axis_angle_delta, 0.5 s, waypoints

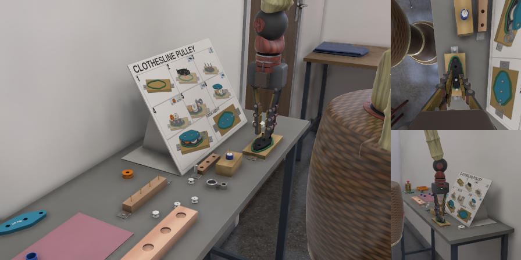R 419 -20 839, -1 0 -100, 92 39 -1, 18. Camera -269 751 1264, 73 -57 -39, -61 -79 0

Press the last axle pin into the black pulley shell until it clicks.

position: 3.6 3.9 4.0
